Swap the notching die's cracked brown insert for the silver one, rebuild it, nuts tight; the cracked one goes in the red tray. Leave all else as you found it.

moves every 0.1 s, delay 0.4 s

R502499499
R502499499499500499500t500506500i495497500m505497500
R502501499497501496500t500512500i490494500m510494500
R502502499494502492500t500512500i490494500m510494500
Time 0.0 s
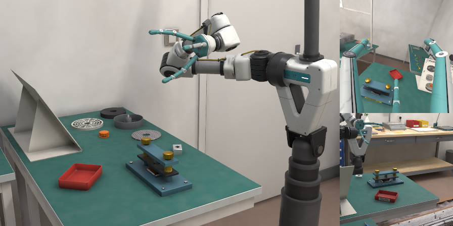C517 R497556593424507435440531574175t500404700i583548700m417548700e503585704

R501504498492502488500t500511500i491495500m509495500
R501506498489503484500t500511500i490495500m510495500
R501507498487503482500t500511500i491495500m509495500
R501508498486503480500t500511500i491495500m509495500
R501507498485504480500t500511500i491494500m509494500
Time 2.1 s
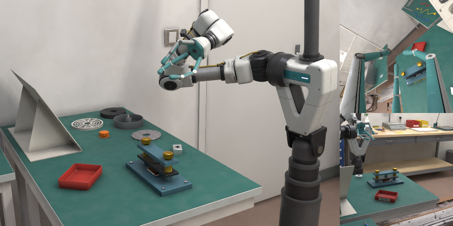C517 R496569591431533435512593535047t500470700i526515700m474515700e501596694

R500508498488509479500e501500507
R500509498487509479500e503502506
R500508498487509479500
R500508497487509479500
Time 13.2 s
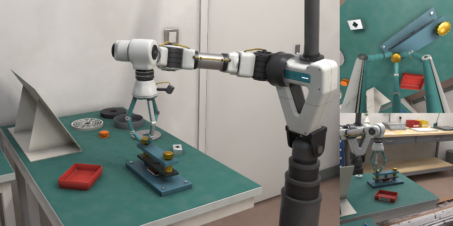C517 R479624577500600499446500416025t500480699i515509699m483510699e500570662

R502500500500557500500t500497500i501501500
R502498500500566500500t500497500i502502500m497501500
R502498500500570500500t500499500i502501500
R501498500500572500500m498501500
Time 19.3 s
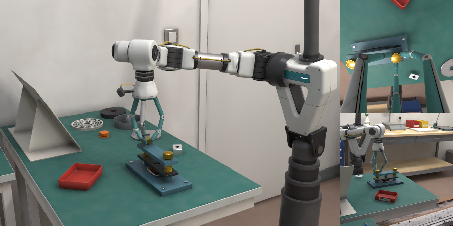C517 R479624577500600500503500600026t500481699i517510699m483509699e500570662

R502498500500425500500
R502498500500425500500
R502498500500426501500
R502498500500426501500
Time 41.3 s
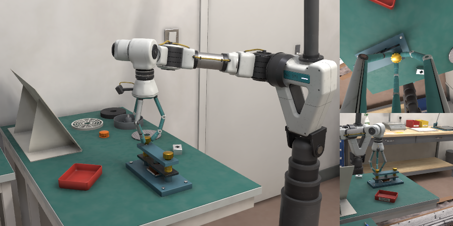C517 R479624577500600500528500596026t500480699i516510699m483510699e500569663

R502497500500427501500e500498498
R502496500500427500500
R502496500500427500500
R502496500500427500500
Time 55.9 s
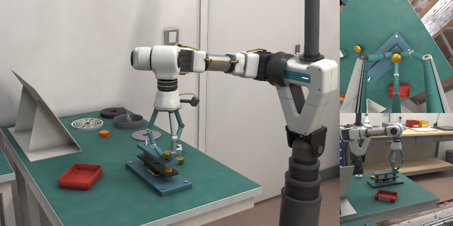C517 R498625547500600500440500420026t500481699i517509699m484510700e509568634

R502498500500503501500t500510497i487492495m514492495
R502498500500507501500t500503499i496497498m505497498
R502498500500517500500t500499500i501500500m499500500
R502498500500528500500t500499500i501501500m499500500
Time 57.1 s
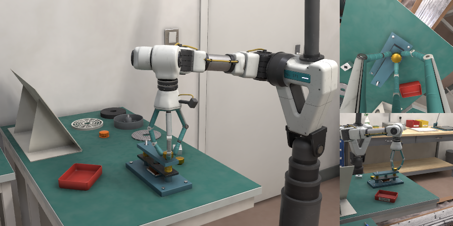C517 R498624547500600500412500453034t500476699i520512699m480512700e509567634

R501499500500572500500
R501498499500571500500
R502499500500571500500
R502499500500572500500
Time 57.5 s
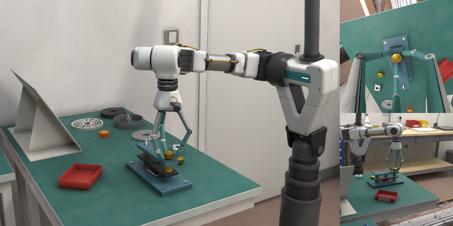C517 R498624547500600500404500528040t500474699i523513699m477513700e509567634

R502499500500572501500
R501499500500572501500
R501499500500572500500
R501499500500572500500
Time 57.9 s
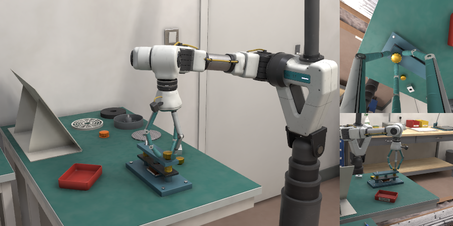C517 R498624546500600500452500588040t500474699i523513699m477513700e509566634

R501499500500572500500
R502499500500571500500
R502499500500571500500
R502499500500572500500
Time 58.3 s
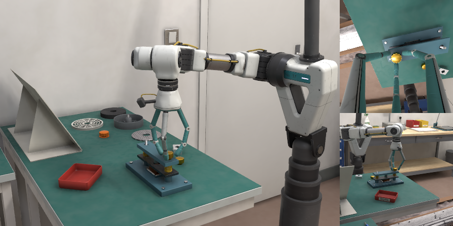C517 R498624546500600500528500596040t500474699i523513699m477513700e509566634

R501499500500572500500
R502499500500572500500
R502499500500572500500
R502498500500572500500
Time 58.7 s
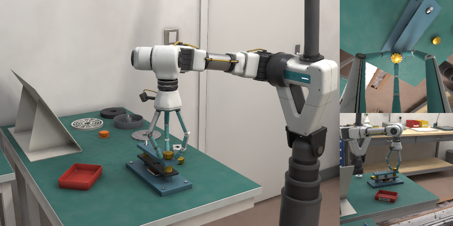C517 R498625546500600500588500548040t500474699i523513699m477513700e509566634

R502498500500572500500e501497499
R502499499500571500500
R501499499500571500500
R501499499500568500500
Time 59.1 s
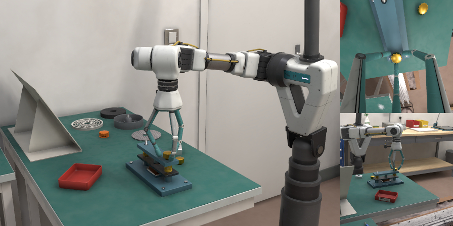C517 R498625547500600500596500472040t500474699i523513699m477513700e509565634

R501499500500550500500
R502499500500529500500
hold
hold
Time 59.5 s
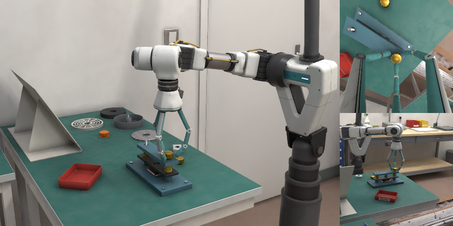C517 R498625547500600500556500417040t500474699i523513699m477513700e509564634

hold
hold
R501499500500499500500t500504500i496498500m505497499
R501499500500498500500
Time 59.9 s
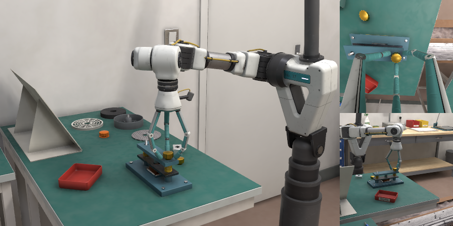C517 R498625546500600500508500400040t500474699i523513699m477513700e509564634

R501499500500495500500t500504500i496498500m505497500
R502499500500492500500t500504500i496498500m504498500
R502499500500487500500t500504500i496498500m504498500
R502499500500480500500t500499500i496497500m501500500
R502499500500470500500t500505499i494495498m508496498
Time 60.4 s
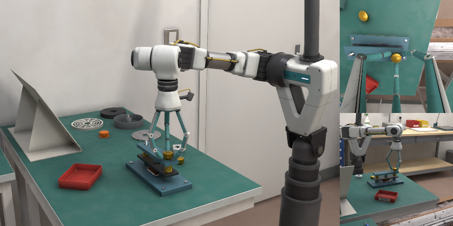C517 R498625546500600500507500400033t500477699i520512699m480511699e509564634

R502499500500459500500t500511496i487491494m516492494
R501499500500446500500t500517494i480487491m523488491
R501498500500437500500
R502498500500430500500
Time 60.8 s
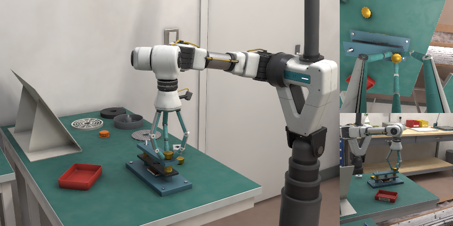C517 R498625546500600500519500402029t500479700i517511700m482510700e509564634

R502498500500428501500
R502498500500426501500
R502498500500426501500
R501498500500426500500
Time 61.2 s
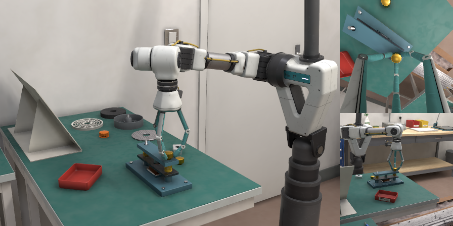C517 R498625546500600500565500424026t500481698i516510699m483509699e509565634

R501498500500426500500
R501498500500426500500
R502498500500426500500
R502498500500426500500
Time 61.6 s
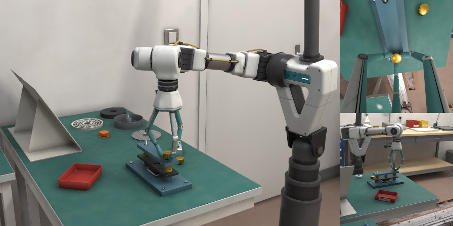C517 R498625546500600500600500494026t500481698i516510699m483509699e509565634

R502498500500426501500
R502498500500426501500t500514496i482486493m522489492
R502498500500426501500
R501498500500426500500
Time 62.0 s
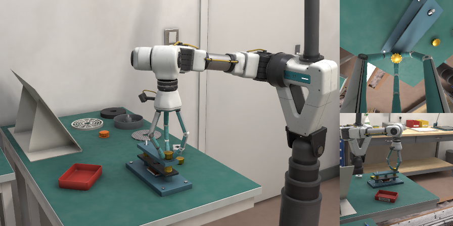C517 R498625546500600500574500568026t500481698i516510699m483509699e509566634

R501498500500425500500
R501498500500425500500
R501498499500426500500
R501498499500426500500
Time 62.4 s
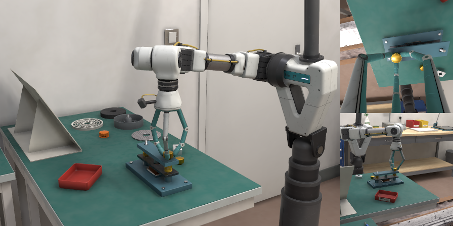C517 R498625547500600500502500600026t500481698i517510699m484509699e509566634

R501498499500426500500
R502498500500426500500
R502498500500426500500
R502498500500426500500
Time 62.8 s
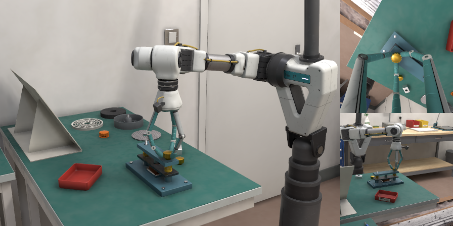C517 R498625547500600500429500570026t500480698i517510699m484509699e509567634

R502498499500426500500i481488492
R502498500500426500500
R502498500500429500500
R502498500500448500500
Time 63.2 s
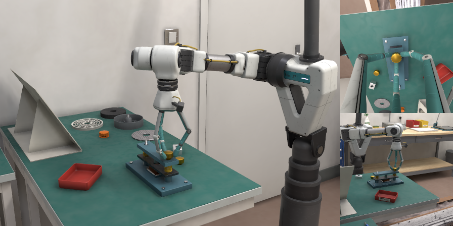C517 R498624547500600500400500497026t500480698i517510699m484509699e509567634

R502498500500470500500
hold
hold
hold
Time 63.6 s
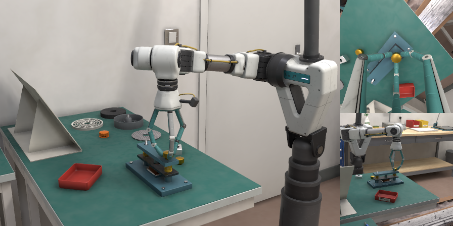C517 R498624547500600500433500426026t500481698i517510699m484509699e509568634

hold
R502498500500503500500t500507498i490493496m511494496
R502498500500507500500t500499500i500500501m500500501
R502498500500517500500i501500500m499500500
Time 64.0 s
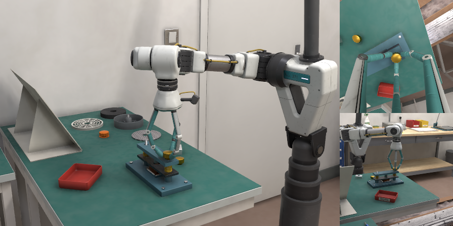C517 R498624546500600500454500411026t500481698i517510699m484509699e509568634

R502498500500528500500t500499500i501501500m499500500
R502499500500543500500t500498500i501501499m499500499
R501499500500556500500t500497500i502502500m498501500
R501499500500565500500t500497500i503502500m497501500
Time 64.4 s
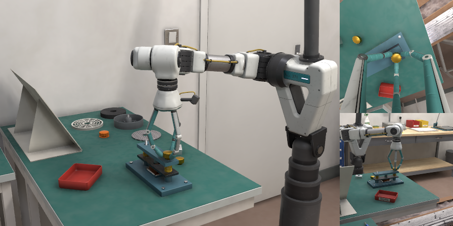C517 R498624546500600500451500413028t500479699i518510700m483510700e509568634

R501499500500570500500t500499500e501497499
R501499500500571500500t500499500i502501500m497501500
R502499500500572500500
R502499500500572500500t500498501
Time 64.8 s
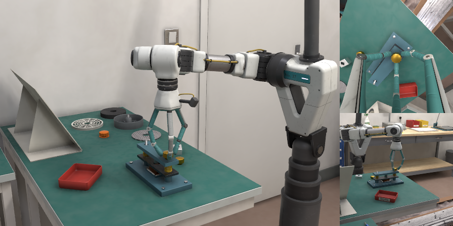C517 R498624546500600500417500445033t500476699i520512699m481512700e509568634

R502499499500572500500i501500500
R501498500500571500500
R502498500500571500500
R502499500500571500500
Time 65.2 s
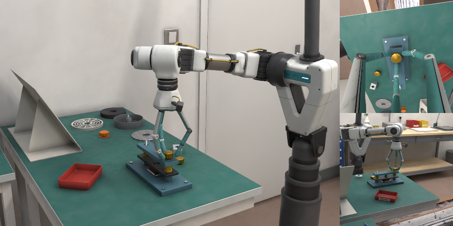C517 R498624547500600500402500519038t500475699i522513699m477513700e509566634

R502499500500572500500
R501499500500572500500
R501499500500572500500
R501499500500572500500
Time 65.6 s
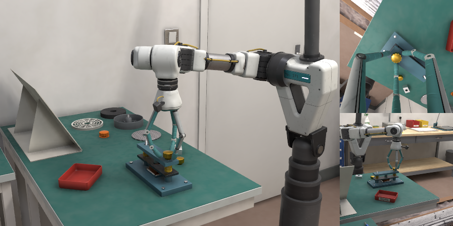C517 R498624546500600500436500577040t500474700i523513699m477513700e509566634

R502499500500572500500
R502499500500572500500
R502499500500571500500
R501499500500571500500
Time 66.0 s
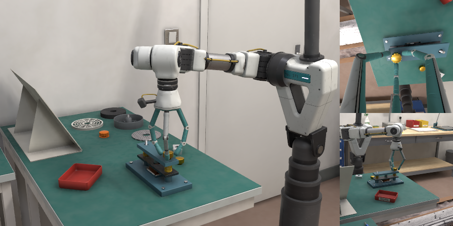C517 R498624546500600500519500598040t500474700i523513699m477513700e509566634

R501499500500571500500
R501499500500572500500
R502499500500572500500
R502499500500572500500
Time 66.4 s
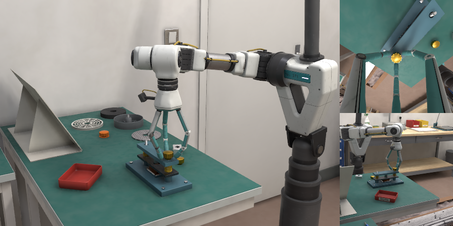C517 R498624546500600500583500556040t500474700i523513699m477513700e509566634

R502499500500572500500
R502499500500572500500e501496499
R502499500500572499500
R502498500500571499500
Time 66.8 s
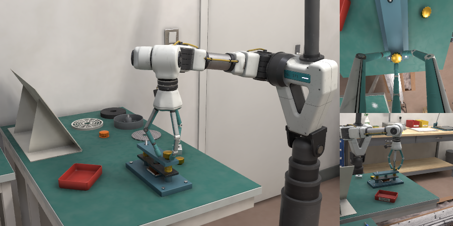C517 R498624546500600500598500482040t500474700i523513699m477513700e509565634

R501498499500568500500
R501498500500550500500
hold
R502499500
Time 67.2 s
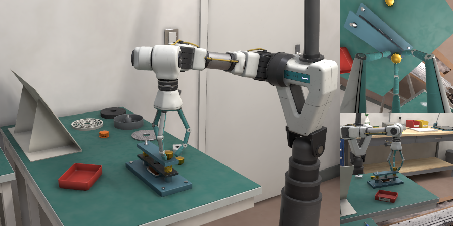C517 R498624547500600500556500417040t500474700i523513699m477513700e509564634

hold
R502499500500501500500
hold
hold
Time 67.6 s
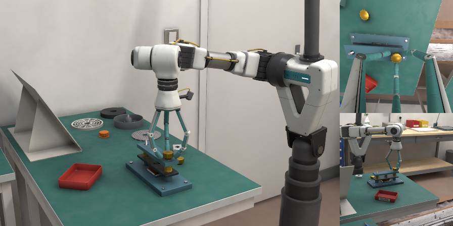C517 R498624546500600500508500400040t500474700i523513699m477513700e509563634

R501499500500499500500t500505500i496498500m505498500
R501499500500498500500
R501499500500495500500t500505500i496498500m505497500
R502499500500492500500t500505500i496498500m505497500
R502499500500487501500t500506500i496498500m505497500
R502499500500480501500t500502499i498499499m503499499
